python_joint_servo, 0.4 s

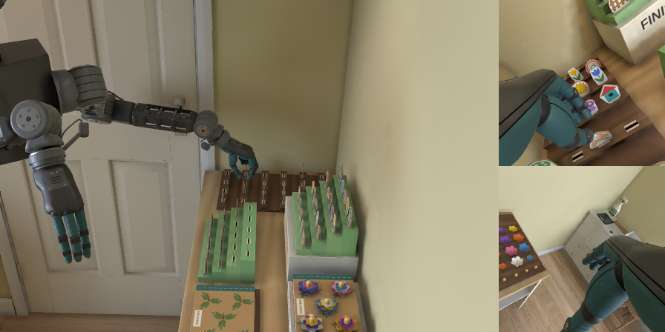R joints 99 6 -76 74 -120 91 -116, 611 69 463, 0 0 -100, 100 0 0, 96, tips 15 -12 123, 21 106 124, 4 106 125, -13 107 122. L joints -55 10 65 109 45 -43 10, 60 725 89, 6 10 -99, -51 -85 -12, 15, tips 15 -32 124, 24 -62 126, 7 -62 126, -10 -40 66. Torso joints 507. Base. Camera 1518 -62 1151, -74 41 -53, 48 88 1
right.servo_j([1.725, 0.100, -1.332, 1.286, -2.090, 1.594, -2.022])
right.gripper.move(0.096)
right.move_thumb(0.015, -0.012, 0.123)
right.move_index(0.021, 0.106, 0.124)
right.move_middle(0.004, 0.106, 0.125)
right.move_ring(-0.013, 0.107, 0.122)
left.servo_j([-0.968, 0.172, 1.138, 1.901, 0.793, -0.749, 0.167])
left.gripper.move(0.015)
left.move_thumb(0.015, -0.032, 0.124)
left.move_index(0.024, -0.062, 0.126)
left.move_middle(0.007, -0.062, 0.126)
left.move_ring(-0.010, -0.040, 0.066)
torso.move(0.507)
base.move(0.000, 0.000, 0.000)

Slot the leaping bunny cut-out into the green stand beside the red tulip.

left.servo_j([-0.927, 0.174, 1.083, 1.823, 0.772, -0.681, 0.131])
left.gripper.move(0.003)
left.move_thumb(0.015, -0.038, 0.124)
left.move_index(0.024, -0.055, 0.126)
left.move_middle(0.007, -0.056, 0.126)
